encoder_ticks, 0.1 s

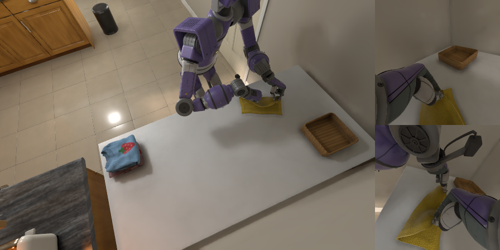R joints 38 46 -40 131 45 -65 25, 360 -63 895, -13 20 -97, 80 60 2, 0, tips 16 39 123, 16 55 124, 7 45 63, -11 44 55. L joints 38 12 -45 117 -18 -95 90, 471 26 892, 29 -30 -91, -76 -64 -3, 0, tips 18 -41 123, 17 -57 124, 7 -45 63, -10 -43 56. Torso joints 468. Base. Camera 565 -756 1833, -37 30 -88, 75 66 -9
2481,2569,1590,3539,2561,1306,2331,0,16,39,123,16,55,124,7,45,63,-11,44,55,2481,2181,1538,3378,1849,967,3068,0,18,-41,123,17,-57,124,7,-45,63,-10,-43,56,468,0,0,2048

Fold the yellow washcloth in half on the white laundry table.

2481,2570,1590,3539,2561,1307,2331,0,20,72,106,23,24,106,7,45,63,-11,44,55,2481,2181,1538,3378,1849,967,3068,0,20,-72,106,22,-25,106,7,-45,63,-10,-42,56,468,0,0,2048
